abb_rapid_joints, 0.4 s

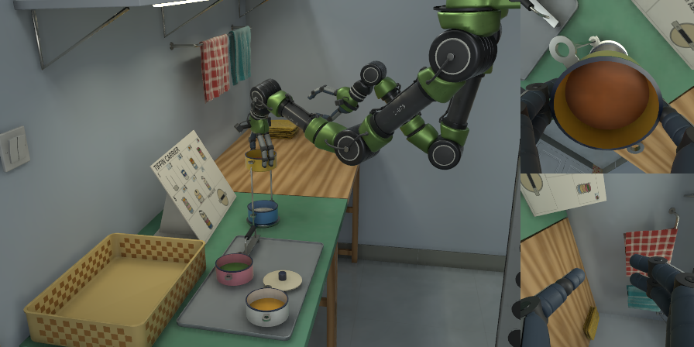R joints 0 5 136 0 -104 0, 598 -222 360, 97 0 -23, 23 0 97, 49, tips 0 -34 145, 12 33 146, -12 33 146. L joints -16 40 74 16 -79 157, 708 9 229, -2 1 -100, 76 -65 -2, 95, tips 0 56 146, 12 -56 147, -12 -56 147. Torso joints 666. Base. Camera -44 1571 787, 41 -85 -33, -91 -42 -4
T_ROB_R: MoveAbsJ [0.0,4.9,136.5,-0.1,-104.4,0.1], vmax, fine, tool0;
T_ROB_R: g_MoveTo 49.5;
T_ROB_R: Set_thumb [0.0,-33.8,145.4];
T_ROB_R: Set_index [11.5,32.7,146.5];
T_ROB_R: Set_middle [-11.5,32.7,146.5];
T_ROB_L: MoveAbsJ [-16.2,40.5,74.1,15.8,-78.7,157.3], vmax, fine, tool0;
T_ROB_L: g_MoveTo 95.2;
T_ROB_L: Set_thumb [0.0,56.3,145.7];
T_ROB_L: Set_index [11.5,-55.5,147.3];
T_ROB_L: Set_middle [-11.5,-56.4,147.3];
Set_torso [665.8];
Set_base [0.0,0.0,0.0];

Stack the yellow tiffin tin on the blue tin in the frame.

T_ROB_R: g_MoveTo 50.0;
T_ROB_R: Set_thumb [0.0,-33.8,145.1];
T_ROB_R: Set_index [11.5,33.6,146.5];
T_ROB_R: Set_middle [-11.5,33.6,146.5];
T_ROB_L: MoveAbsJ [-16.1,38.3,69.4,16.7,-72.3,154.8], vmax, fine, tool0;
T_ROB_L: g_MoveTo 80.2;
T_ROB_L: Set_thumb [0.0,33.2,145.7];
T_ROB_L: Set_index [11.5,-36.5,147.4];
T_ROB_L: Set_middle [-11.5,-35.1,147.6];
Set_base [0.1,-0.1,0.0];
